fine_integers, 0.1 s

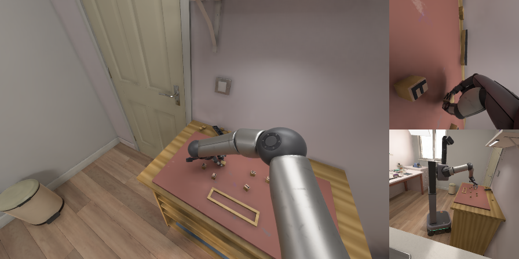R 540 -133 892, -24 -52 -82, 91 -42 0, 7, tips 12 25 104, 13 54 105, 5 37 55, -8 35 49. Base. Head 0 40. Camera 136 -1 1441, 76 0 -64, 0 -100 0
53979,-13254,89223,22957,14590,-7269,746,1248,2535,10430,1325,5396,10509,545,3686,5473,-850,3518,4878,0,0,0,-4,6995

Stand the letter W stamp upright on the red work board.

53934,-13295,90474,23875,15183,-5802,0,1284,3036,10299,1384,4874,10364,543,3683,5467,-848,3470,4932,-15,0,0,12,6997
